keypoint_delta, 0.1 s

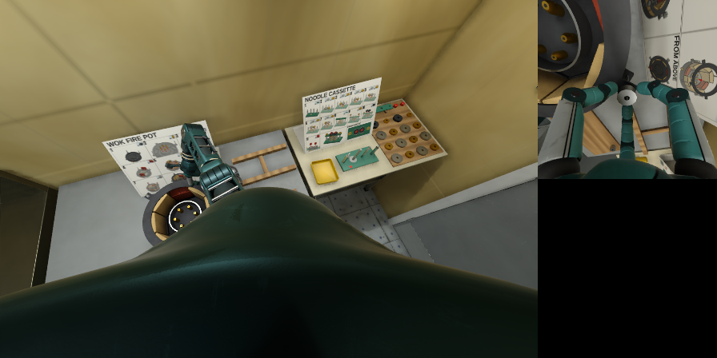R -296 773 355, 0 100 0, 45 0 89, 34, tips 0 -25 152, 22 13 152, -21 12 152. Base. Camera 911, 0 91 41, 100 0 0

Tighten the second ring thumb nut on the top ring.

R500500499504500528499499474t500509500i493496500m507496500 B500500500
